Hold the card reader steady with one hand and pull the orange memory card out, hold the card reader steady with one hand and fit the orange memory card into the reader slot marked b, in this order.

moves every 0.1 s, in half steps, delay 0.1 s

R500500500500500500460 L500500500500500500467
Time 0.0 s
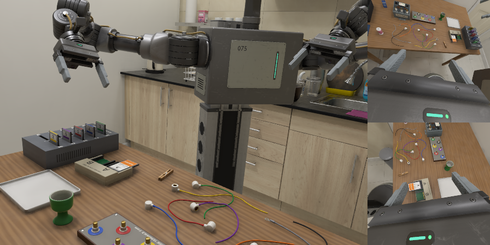C517 R436537463546567441435480426110e408510564 L586522468434563460441489580110e689497502

R498510499502500501460 L497506484501498498500
R494528498506500500460 L489514460503494493500
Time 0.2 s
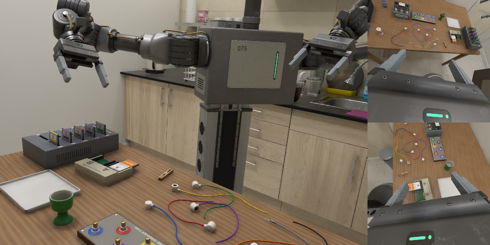C517 R436538463546567441435480426093e408510564 L585523467434563460441490580103e689497502

R491548495510498502472 L481522431507490488500
R488564493515498501500 L471524412508488484500
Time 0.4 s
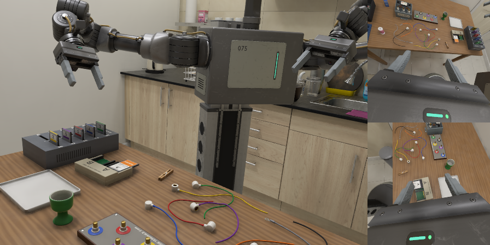C517 R436542463546569444436482426065e408510563 L584525461438567459439490578077e684496498

R487572495516496502500 L462530402508486484500
R487572500518496503500 L456532405509484482500e408472449
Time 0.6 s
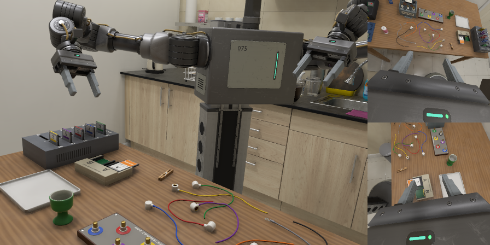C517 R434549462546572448437486424065e407509560 L580528451443571459435491575077e676495493

R493570502516498502500 L454542410509484482500e407460459
R499570502516498502500 L452548418509484482500e403468462
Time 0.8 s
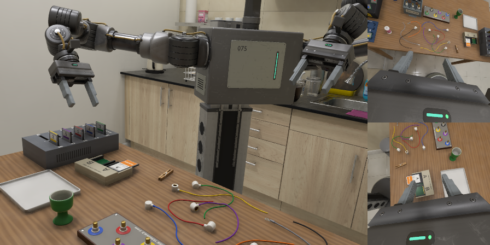C517 R433556462546575453438490422065e407509558 L576531442450576459431493572077e667491488

R504572501514498503500 L450562428506486483500e404496460
R506572500512498502500 L449570436506488485500e406516461
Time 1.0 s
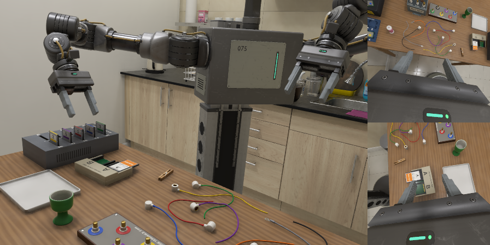C517 R434563462546578457438493421065e406509555 L570537435456580459427495568077e657490484

R509570499510500502500 L453580444505488487500e414522468
R511568498508500501500 L454584451504490489500
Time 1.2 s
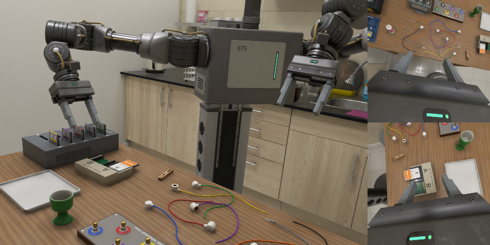C517 R434570462546579460439496421065e406510553 L566545429461583460424497565077e648492481

R511566498508498501500 L458586459503490491500
R511562498506498500500 L462582465503492493500
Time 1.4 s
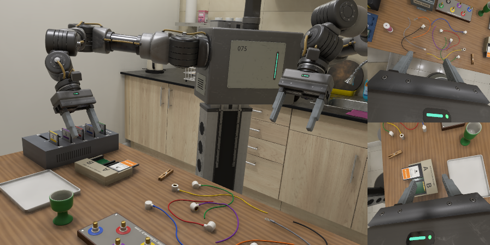C517 R436577462546581463439498421065e405511550 L561553425466585460422498563077e640496478

R510550497506500502500e498512478 L469572474502494494500
R509536499504500501500e499514485 L477552481501496496500
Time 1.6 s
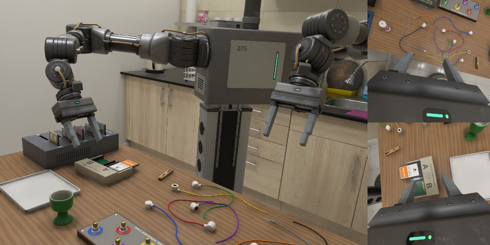C517 R437583461546582465439500420065e405512548 L558561422468586460421499561077e634500477

R506520500 L487530489
L495514496
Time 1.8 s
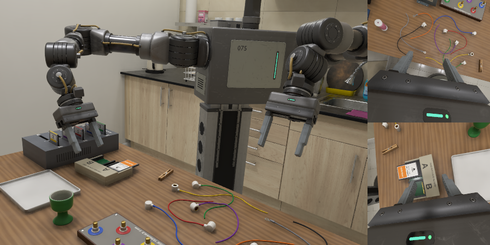C517 R437585461546582465439500420065e405513547 L556565421469587460420500561077e632502476

R502500501 L498504499
hold
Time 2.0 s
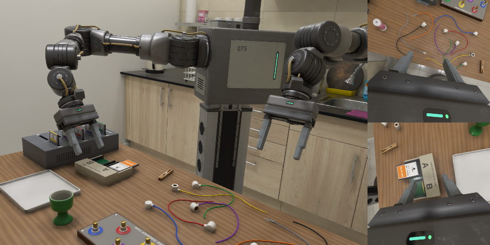C517 R437585461546582465439500420065e405513547 L556565421469587460420500560077e631502476

hold
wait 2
R503508497
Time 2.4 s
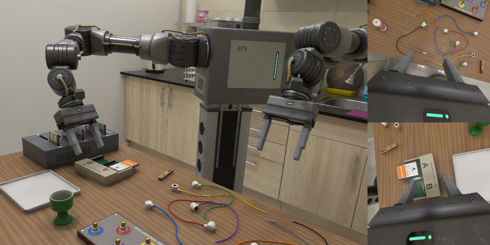C517 R437586461546582465439500420065e405513547 L556565421469586460420500560077e631502476

R509518493
R513530488
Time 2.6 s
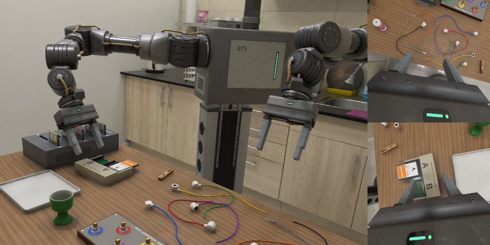C517 R438586461546582465439500420065e405514546 L556565421469586460420500560077e631502476

R516536487
R518538485
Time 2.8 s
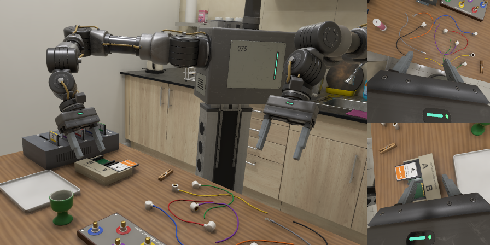C517 R439590460546582465440500420065e404514543 L556565421469586460420500560077e631502476

R520538486
R517530489
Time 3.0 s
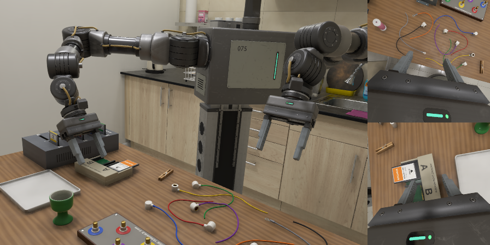C517 R441594458546582465440500420065e404515541 L556565421469586460420500560077e631502476

R511520493
R503508497
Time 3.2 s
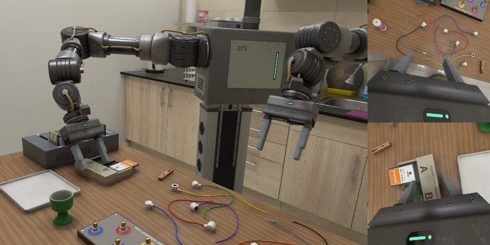C517 R442597457546582465440500420065e404515539 L556565420469586460420500560077e631502476

hold
R500500500
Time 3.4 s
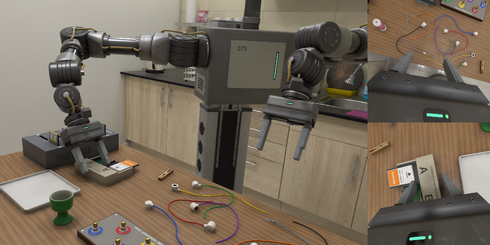C517 R443597457546582465439500420065e404515539 L556565420469586460420500560077e631502476

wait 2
R502502501
R503504499
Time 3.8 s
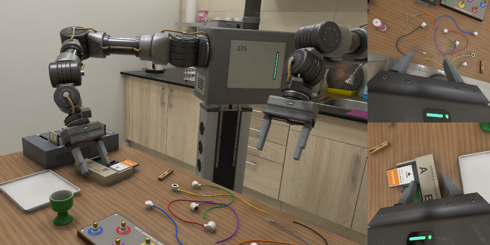C517 R443597457546582465439500420065e404515539 L556565421469586460420500560077e631502476

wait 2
R503504499500500500460
R503504499500500500460
R502504501500500500460
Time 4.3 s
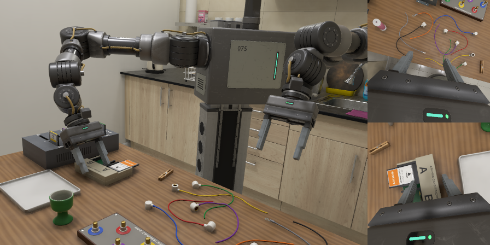C517 R443597457546582465440500420065e404515538 L556565421469586460420500560077e631502476

R501504498499500502460
R500504496499500502460
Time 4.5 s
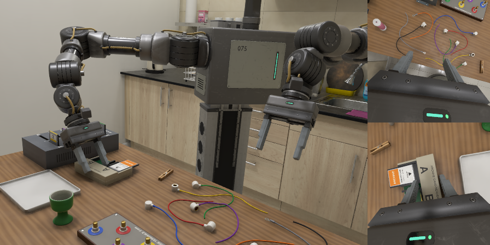C517 R443597457546582466440501420044e404515538 L556565421469586460420500560077e631502476

R501504498499500502490
R501504498499502502490 L500500500
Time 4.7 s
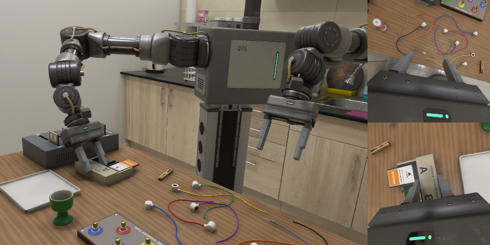C517 R443597457546582466440501420044e404515538 L556565421469586460420500560077e631502476

R501504498499502502490
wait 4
R501488498
R503468497499500502500
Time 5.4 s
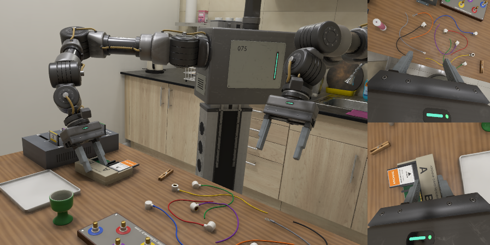C517 R443597457546582465439500420044e404515539 L556565421469586460420500560077e631502476

R508442495e502500511
R518422492
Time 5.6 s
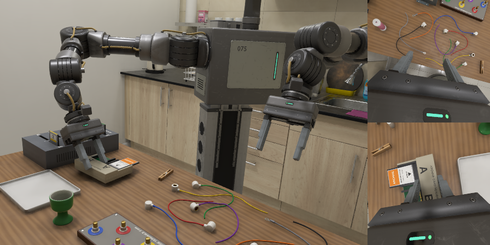C517 R443592456545582466440500420044e404515540 L556565420469587460420500560077e631502476

R535414481
R552420468 L502500501
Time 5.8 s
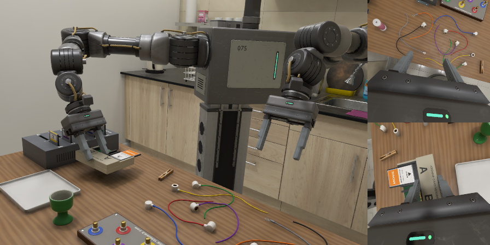C517 R446584455545582465440500420044e404515540 L556565421469586460420500560077e631502476

R571438454
R583458448
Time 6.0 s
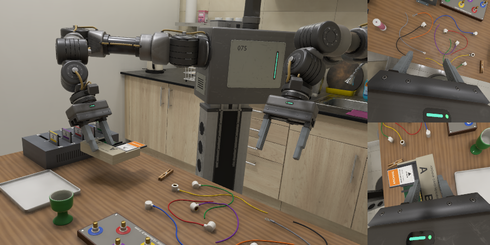C517 R452577451545582465440500420044e404514535 L556565421469586460420500560077e631502476

R591478444
R594488443
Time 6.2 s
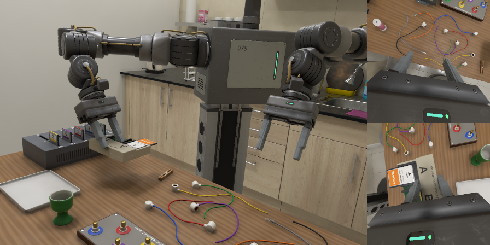C517 R461575445545582465440500420044e405515526 L556565420469586460420500560077e632502476

R594496443
R593496445
